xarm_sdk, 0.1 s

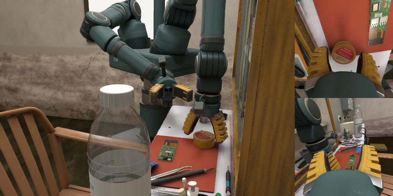R 367 453 128, 57 82 0, 82 -57 0, 71. L 334 551 35, 4 0 -100, 27 -96 1, 67. Camera 887 977 365, -60 -73 -31, -77 64 -1
right.set_servo_cartesian([367.2, 453.4, 128.5, -7.6, -89.8, -117.3])
right.set_gripper_position(692)
left.set_servo_cartesian([333.6, 551.3, 34.6, 179.4, -2.0, 15.9])
left.set_gripper_position(655)

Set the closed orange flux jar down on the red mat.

right.set_servo_cartesian([367.1, 453.2, 128.6, -6.4, -89.7, -118.4])
right.set_gripper_position(683)
left.set_servo_cartesian([333.6, 551.3, 35.7, 179.6, -2.1, 15.8])
left.set_gripper_position(644)
